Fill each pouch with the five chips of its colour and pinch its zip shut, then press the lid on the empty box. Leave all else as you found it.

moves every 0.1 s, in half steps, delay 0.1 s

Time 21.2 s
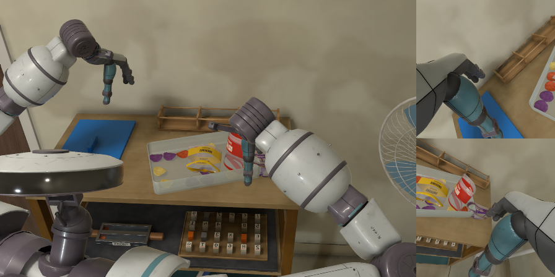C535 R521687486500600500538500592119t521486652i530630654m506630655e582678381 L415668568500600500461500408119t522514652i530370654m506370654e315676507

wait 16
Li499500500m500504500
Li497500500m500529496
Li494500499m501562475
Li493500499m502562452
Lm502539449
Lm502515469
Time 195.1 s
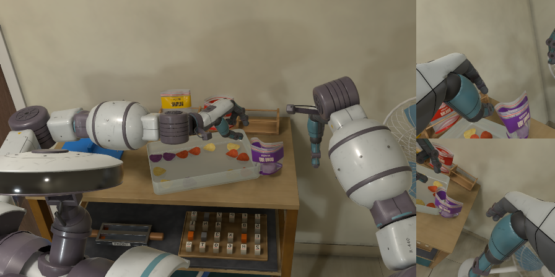C535 R563677491500600500519500598119t521486652i530630654m506630655e584676367 L514686528559577524455556431012t522465653i523419655m508446593e358674519

L449512525504532517500
L446516526504532519500
L448516527504532519500e440438483
L448516527504532517500e447430481
Re500502500 L449514525504532517500e456428479
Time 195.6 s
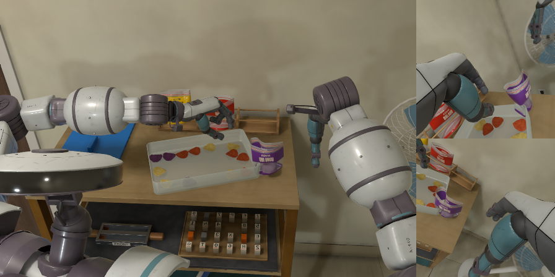C535 R563677491500600500519500598119t521486652i530630654m506630655e584676367 L501690534551585512429549450012t522465653i523419655m508446593e340662516

L450514527504532517500
L453510526502528517500
L455514524502526517500
L456514522504528517500
L453516524504530517500
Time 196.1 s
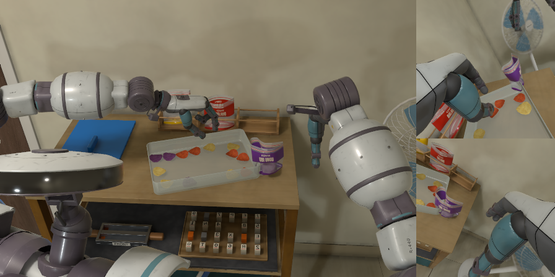C535 R563677491500600500519500598119t521486652i530630654m506630655e584676367 L487694540539592504412539474012t522465653i523419655m508446593e331648511

L451516525504532517500
L449518523504532517500
L452516521504532517500
L451516523505532520500e507514504
L451516523505532520500
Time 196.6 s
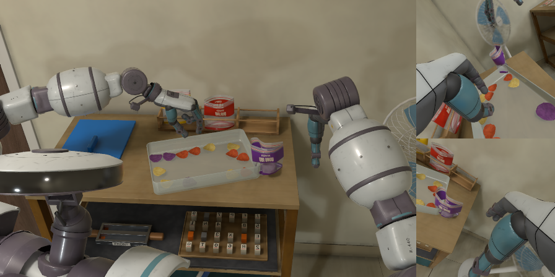C535 R563677491500600500519500598119t521486652i530630654m506630655e584677367 L474699546525597499403525502012t522465653i523419655m508446593e328658512

L451516523505532520500
L460518519505532522500
L474512514505532520500
L484508508505532520500e543484510
L486510507505532522500e551484512
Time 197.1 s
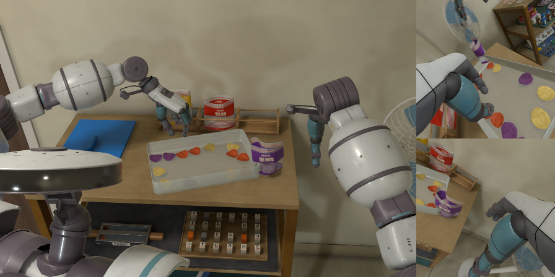C535 R563678491500600500519500598119t521486652i530630654m506630655e584676367 L462702551509600500406508532012t522465653i523419655m508446593e333660514

L474526512505526520500e531498508
L456556520504518515500e505516503
L456568520502514511500e496524501
L472576512500512508500e503528503
L491552504
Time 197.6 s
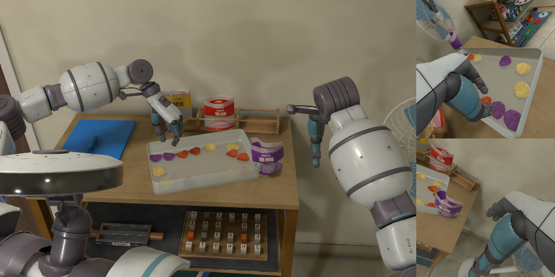C535 R563677491500600500519500598119t521486652i530630654m506630655e584677367 L453714555496600502414495550012t522465653i523419655m508446593e338662515

L500522500501502502500
hold
hold
hold
hold
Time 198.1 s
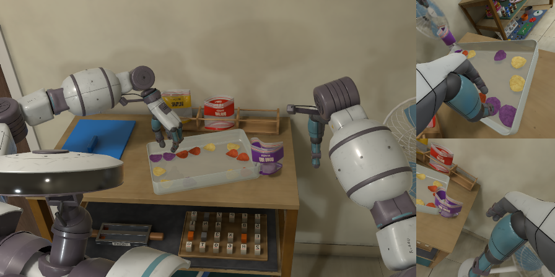C535 R563677491500600500519500598119t521486652i530630654m506630655e584677367 L453719555495600503415494552012t522465653i523419655m508446593e339664516

L508524500
L515546499
L511548498
L504534499e502508500
L500516500
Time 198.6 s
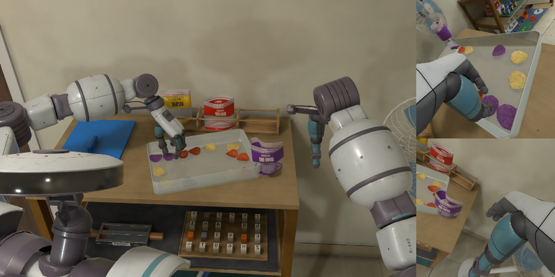C535 R563678491500600500519500598119t521486652i530630654m506630655e584677367 L455727555494600503415494552012t522465653i523419655m508446593e340668516

hold
hold
hold
hold
hold
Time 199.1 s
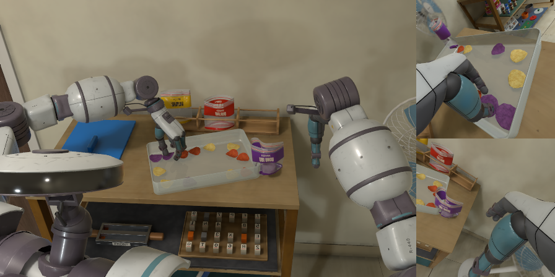C535 R563677491500600500519500598119t521486652i530630654m506630655e584677367 L455728555495600503415494552012t522465653i523419654m508446593e340668516

hold
hold
L498502501499500498500
L495500503498500493500t500496500i500503500
L493500504497500495500
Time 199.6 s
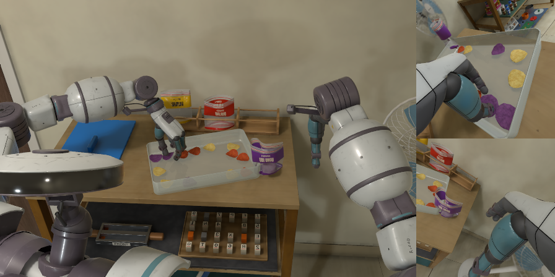C535 R563677491500600500519500598119t521486652i530630654m506630655e584677367 L455728555496600502415495552012t522465653i523419655m508446593e340668516

Lt500496500i500504500
L495500503t500496500i501504500
L495500503i501504500
L495500503t499497500i500504500
L495500503t500497500i500504500
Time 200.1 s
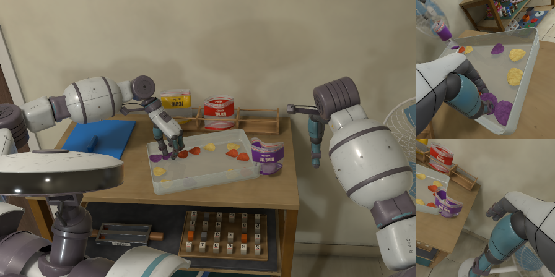C535 R563677491500600500519500598119t521486652i530630654m506630655e584677367 L453728556498600501415497552003t522459653i524425655m508446593e339669516

L495500503t500496500i500504500
L495500503t500496500i500504500
Lt500496500i501504500
L500498500t500499500i500502500
L500496500t500497498i501504498m501500497
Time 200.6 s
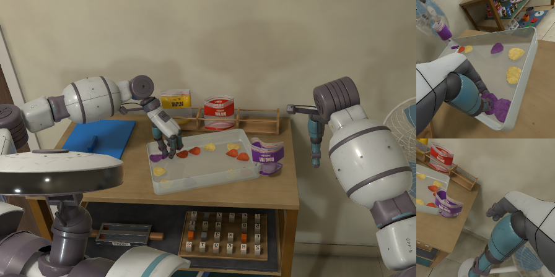C535 R563677491500600500519500598119t521486652i530630654m506630655e584677367 L452728556498600501415497552000t522455653i524429655m508446593e338669516

L500496500m501501496
L500494500t501494499i501505499m500500496
L502492499m500500496
L505484497m500500496
L510476494t500497499m500500496
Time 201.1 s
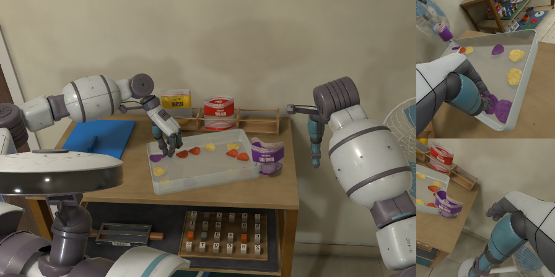C535 R563677491500600500519500598119t521486652i530630654m506630655e584677367 L453726556497600501415497552000t522452653i525432655m509446587e338669516

L509454496t500496499i500504499m500500496e502476499
L505434497m500499497e502468499
L502416499e506464499
L502418499m500499499e505464497
L500446500e506476499
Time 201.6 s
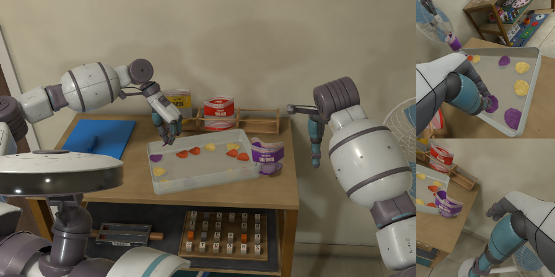C535 R563677491500600500519500598119t521486652i530630654m506630655e584677367 L454710555498600502415497552000t521452653i525433655m509445582e339663516

L500482500e500488498
hold
hold
hold
hold
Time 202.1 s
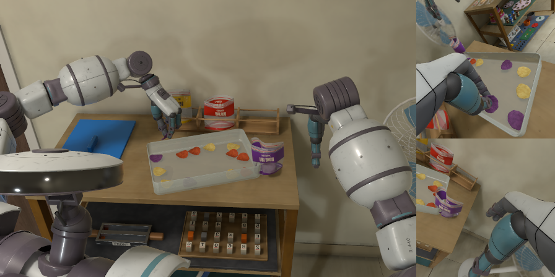C535 R563678491500600500519500598119t521486652i530630654m506630655e584677367 L454706555498600502415497552000t521452653i525433655m509445582e340659515

L514494493498488493500
L526488488495476486500
L530486485496468483500
L532484485496466483500
L535484484495466480500e469500492
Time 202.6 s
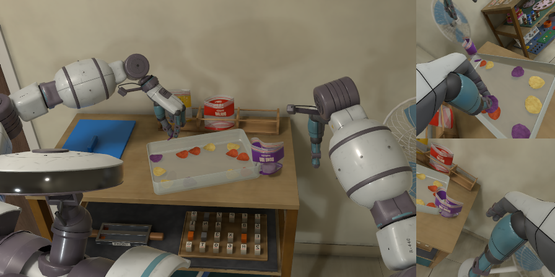C535 R563677491500600500519500598119t521486652i530630654m506630655e584677367 L460703553507600499407506536000t521452653i525433655m509445582e336660515

Re500500498 L537484482495466480500
L535484482495464480500
L535478482496464481500
L533486481495466480500t502496499
L537484482495466480500
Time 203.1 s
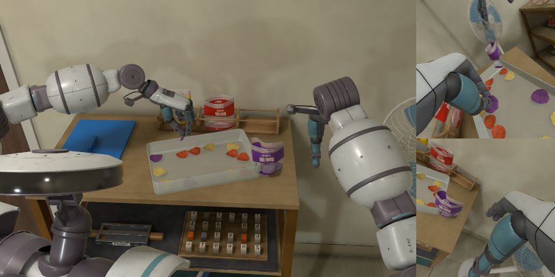C535 R563677491500600500519500598119t521486652i530630654m506630655e584676367 L470699548523597499403523504000t521452653i525433655m509445582e328658512

L537486484496464481500
L535484482496464481500
L531484481496468483500
L529486482496470483500
L531488483497472485500e507478498
